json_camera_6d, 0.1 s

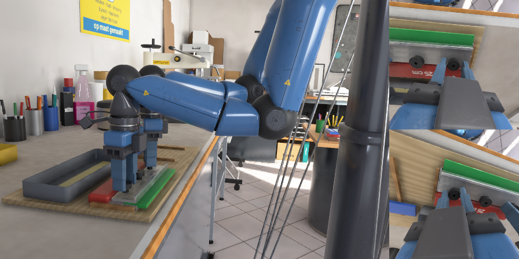R -124 85 876, -5 98 20, 28 21 -94, 30. L -158 118 712, -4 98 20, -29 18 -94, 39. Camera 323, 4 -98 -20
{"right": {"position": [-0.124, 0.085, 0.876], "rotation": [0.959, -0.013, 0.283, 0.280, 0.206, -0.938], "gripper": 0.030}, "left": {"position": [-0.158, 0.118, 0.712], "rotation": [0.955, 0.093, -0.281, -0.293, 0.176, -0.940], "gripper": 0.039}}

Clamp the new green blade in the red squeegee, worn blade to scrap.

{"right": {"position": [-0.124, 0.086, 0.876], "rotation": [0.960, -0.013, 0.281, 0.278, 0.205, -0.938], "gripper": 0.000}, "left": {"position": [-0.157, 0.119, 0.712], "rotation": [0.955, 0.093, -0.281, -0.294, 0.176, -0.939], "gripper": 0.000}}
